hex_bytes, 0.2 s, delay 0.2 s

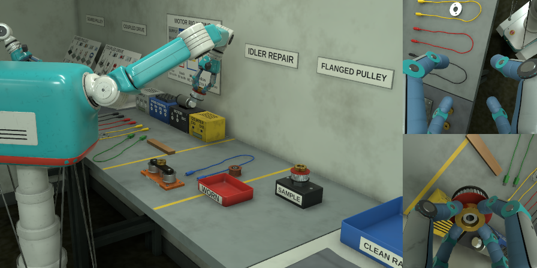R 0 417 1804, -37 93 4, -53 -24 81, 29, tips 0 -21 122, 21 0 122, 0 21 123, -21 0 122. L -679 408 1953, 54 84 -7, -5 -6 -100, 69, tips 0 41 123, 41 0 123, 0 -41 123, -41 0 123. Base. Camera 649, 0 32 95, 100 -1 0

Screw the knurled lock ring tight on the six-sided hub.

6D36629239056FC7F0E3F8008008008008008008008008008018007F46087DB88D83D5B07FE72B800800800800800800800800800800800800800800800
